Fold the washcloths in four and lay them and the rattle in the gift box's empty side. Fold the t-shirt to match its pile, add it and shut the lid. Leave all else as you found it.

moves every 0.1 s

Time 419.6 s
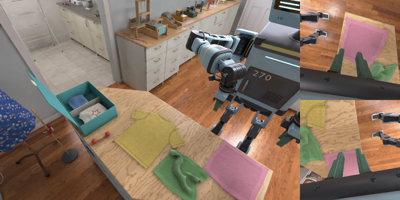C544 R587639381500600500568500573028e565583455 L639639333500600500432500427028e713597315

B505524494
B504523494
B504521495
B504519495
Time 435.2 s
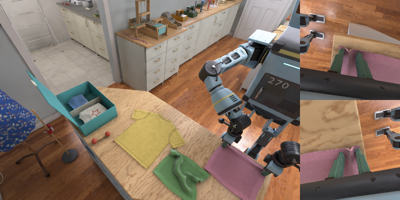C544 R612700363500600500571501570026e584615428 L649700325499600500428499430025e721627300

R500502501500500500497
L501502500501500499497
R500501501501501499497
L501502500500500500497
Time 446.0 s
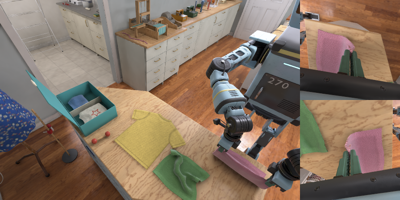C544 R589674341500600500572500569004e589604417 L626674304500600500428500430004e704613303

R491511491 L491512491
R494508494 L494508494
R497504497 L497504497
hold
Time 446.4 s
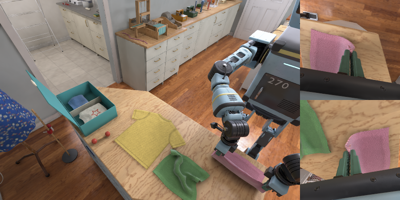C544 R587677338500600500572500569004e591607414 L624677301500600500428500430004e701614306

hold
R500500500
hold
R500501500 L500501500
R501504501 L500504501
R501509502 L501508502
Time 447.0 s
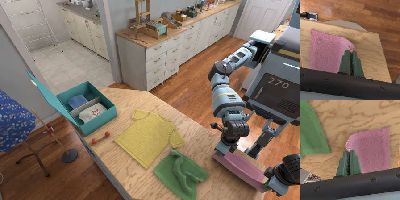C544 R587677338500600500572500569004e591607414 L624677302500600500428500430004e701615306

R501512503e500503501 L502512503
R502513505e499502502 L503513504
R504511506e497503504 L504512505
R506510507 L506511507
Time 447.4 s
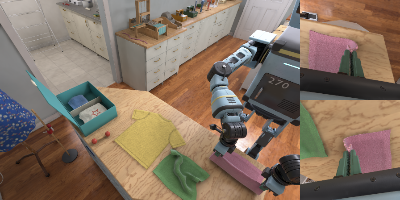C544 R588682340500600500572500569004e590609415 L625682303500600500428500430004e702617306

R507508508 L508509508
R508507509 L508507509
R510508510 L509508509
R510508510 L509508510
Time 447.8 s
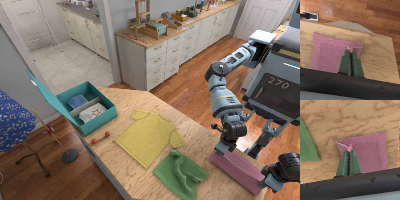C544 R592687344500600500572500569004e588610418 L629687307500600500428500430004e706620304

R509508509 L509507510
R509508509 L509507509
R509507509 L509508509
R508507509 L509508509e506501497
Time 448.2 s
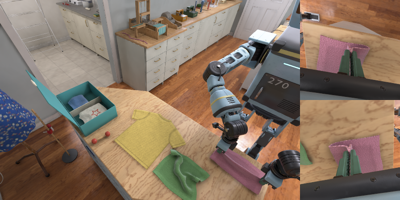C544 R596690348500600500572500569004e587612421 L633690311500600500428500430004e709622303

R509507509 L509507509
R509507509 L509507509
R508508508 L508508508
R507510507e500501501 L507509506
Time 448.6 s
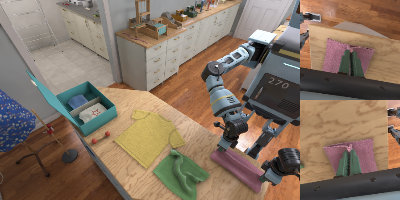C544 R600693352500600500572500569004e586613423 L637694315500600500428500430004e712623302

R505512505 L505511505
R503510502 L502511503
R502510501 L501510501
R500507501 L501507500
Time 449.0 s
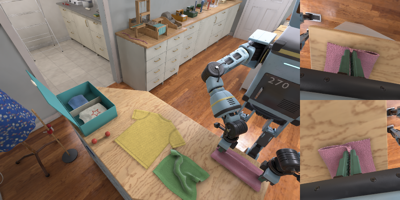C544 R601698353500600500572500569004e586614423 L638698316500600500428500430004e713625302

R499504501 L500503500
hold
hold
hold
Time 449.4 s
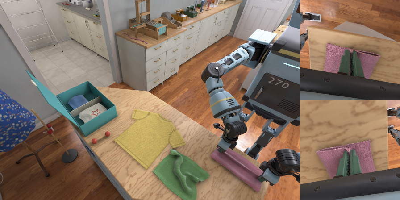C544 R601699353500600500572500569004e586615423 L638699316500600500428500430004e713626302

R503501503500500500540 L503501503500500500540
R506501506500500500540 L506500506500500500540
R507500508500499500537 L507500507500500500533
R507500507 L506500507
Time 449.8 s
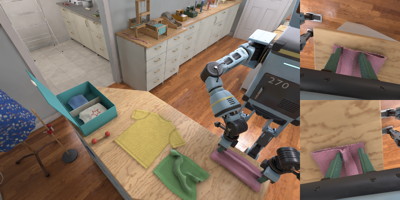C544 R603699356500600500572500570038e585615424 L640699318500600500428500430042e715626302

L504501504
R501500501
R500500500
L500500500
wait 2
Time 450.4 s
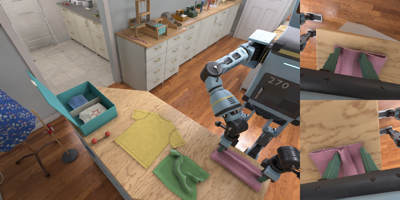C544 R604699356500600500571500570046e585615425 L642699319500600500428500430046e715626301

R500494500 L500494500
R500488500 L500487500
R500480500 L500480500
R500475500 L500475501
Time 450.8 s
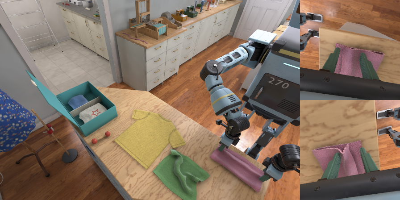C544 R604694356500600500571500570046e584612426 L642694319500600500428500430046e716624300

R500473500e497483501 L499472500
R500472500 L499472500
R499472500 L500473500e500484496
R500474500 L500474500e500484496
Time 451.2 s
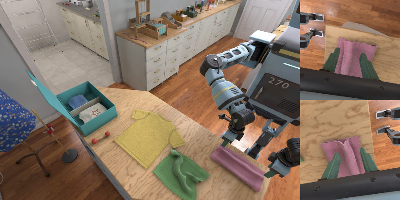C544 R604681356500600499571501570046e583605427 L642681319500600500428500430046e716617299

R500480500 L500479500
R500485499 L500485500
R500492500 L500492500
hold
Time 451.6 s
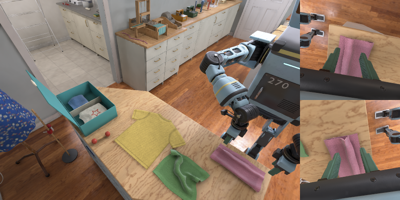C544 R604674356500600500571500570046e582601428 L642674319500600500428500430046e716614298

hold
hold
R499504498500501500493
R498509497
R497514496
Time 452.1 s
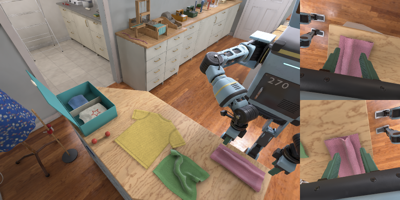C544 R604676356500600500572500569046e582602427 L642674319500600500428500430046e716614298

R496517495
R496519494
R496518494500500500493
R496518494
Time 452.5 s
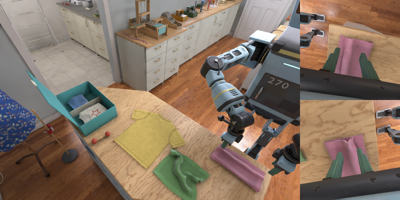C544 R602684353500600500572500569032e584607425 L642674319500600500428500430046e716614298

R496518494500500500494e505507493
R496519496
R497518497
R499520498
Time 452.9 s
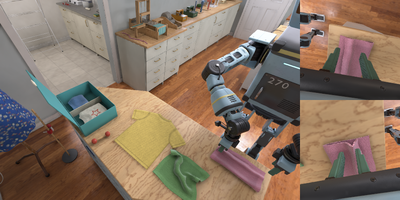C544 R600692351500600500572500569026e586611422 L642674319500600500428500430046e716614298

R500519499
R500515500
R500511500
R500506500
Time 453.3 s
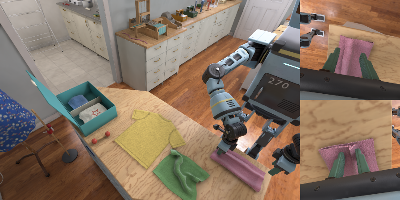C544 R600699351500600500572500569026e587616421 L642674319500600500428500430046e716614298

hold
hold
R505502505500500500526
R508502509
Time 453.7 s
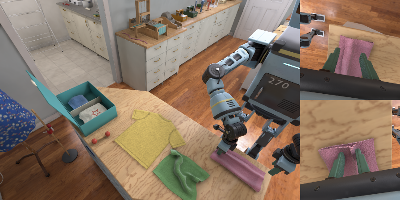C544 R601699352500600500572500569030e587616422 L642674319500600500428500430046e716614298

R506502507
hold
hold
R500495501
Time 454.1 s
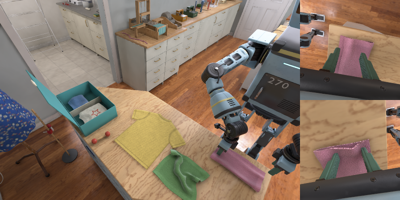C544 R602699353500600500572500569051e586616423 L642674320500600500428500430046e716614298

R500488501
R500479501e496485502
R500472500
R500470500
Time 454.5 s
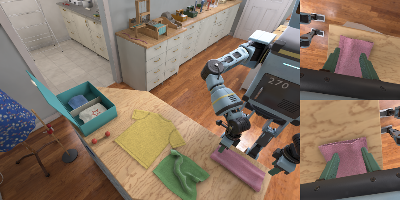C544 R602690353500600500572500569052e585610424 L642674319500600500428500430046e716614298

R500471500
R499476500
R500484500
R500491500
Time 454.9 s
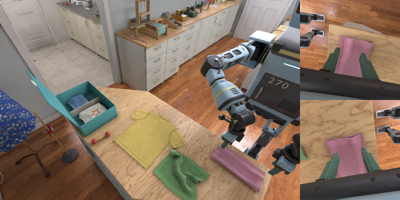C544 R602680354500600500572500569052e583605425 L642674319500600500428500430046e716614298

hold
hold
hold
R498498502500501500494 L497500501500504500540
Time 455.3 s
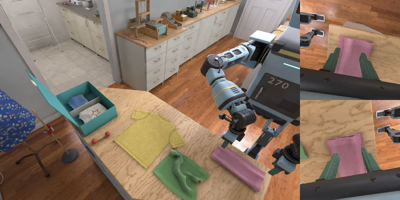C544 R602679354500600500572500569052e583605425 L642674319500600500428500431046e716614298

R495494504500502500500 L495501503500508500540
R492490506500504500500 L492502505500513500540
R490488507500506500500 L490502505500516500540
R489487508500506500500e495489509 L490502505500518500540
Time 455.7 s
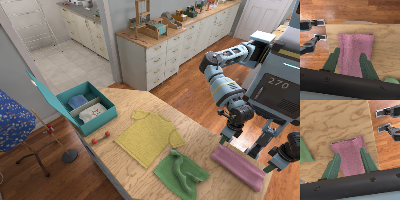C544 R599675357500600500577500564046e582602429 L638675322500600500415500448046e713614299

R489487508500506500500 L490502506500518500540
R489487508500506500500 L490502506500518500540
R489487508501506500500 L489502506500518500540
R489487508501507500500 L489502506500518500500
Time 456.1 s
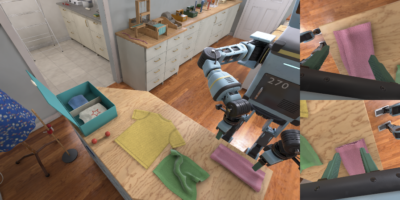C544 R594669360500600500582500557046e580598433 L633676324500600500404500473100e708615301

R489487508500507500500 L490502506500518500500
R489487508500506500500 L490503506500518500500
R489487508500506500500 L490504506500517500500e489498506
R489487508500506500500 L490505506501518500500
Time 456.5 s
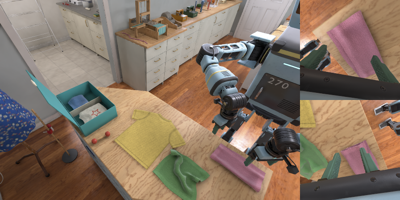C544 R589663364500600500588500548046e578596438 L629677327500600500400500501104e703614304

R489487508500506500500 L490505505501518500500
R489487508500506500500 L490508506500518500500
R489487508500506500500 L490508505500518500500
R489487508500506500500 L491508505500517500500
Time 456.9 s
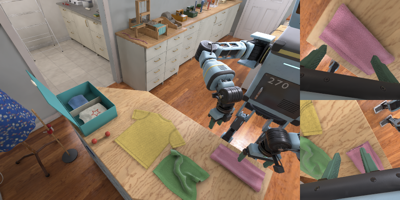C544 R584657368500600500592500540046e577593443 L624681330500600500404500529104e699616307

R489487508500506500500 L491508505500517500500
R489487508501506500500 L490508506500518500500
R489487508501506500500 L490509505500518501500
R489487508500506500500e499491509 L491509505500518501500
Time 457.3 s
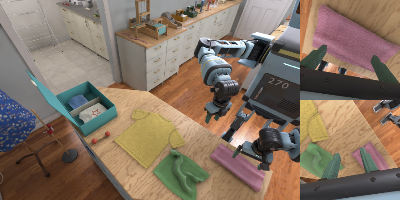C544 R580651371500600500595500531046e576591447 L620684332500600500416500554104e695618311

R490487508500506500500 L491508505500517500500
R492489507500505500500 L492506505500514500500
R494493505500503500500 L495504503500510500500
L497502501
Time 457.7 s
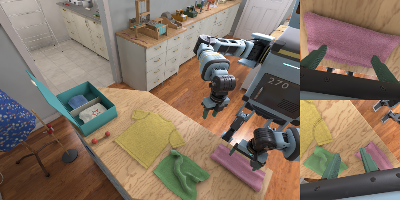C544 R576647374500600500597500525046e576588451 L617687334500600500428500569104e692619314

R499499500 L499501500500501500500
hold
hold
L500504500
R500500500500501500500 L500509500e500501501
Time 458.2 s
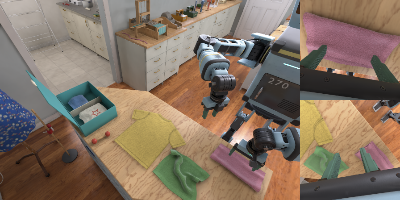C544 R576647374500600500597500525046e576588451 L617687334500600500428500569104e691619314

L501514500
L500516500
L500519500
L500518500
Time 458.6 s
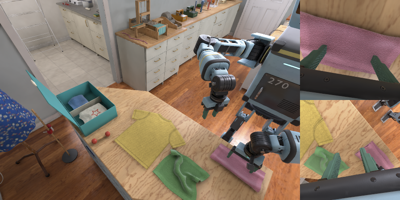C544 R576647374500600500597500524046e576588451 L617695334500600500428500569104e691622316

L500515500
L500511500
hold
L501502500
